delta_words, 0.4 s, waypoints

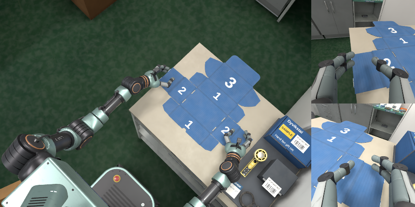R 389 1353 256, 36 51 78, 93 -17 -32, 39, tips 0 -29 145, 12 28 147, -12 28 147. L 66 1357 551, 74 52 43, 52 -2 -85, 40, tips 0 29 146, 12 -28 147, -12 -28 147. Base. Camera 2234, 0 96 28, 100 0 0

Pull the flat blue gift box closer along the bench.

R left 3 down 13 away 19 tipaway 7 cw 9 tipleft 7 open 1t500500500i500500500m500500500 L right 25 down 9 away 6 tipaway 4 tipright 1 open 1t500500500i500500500m500500500 B500500500
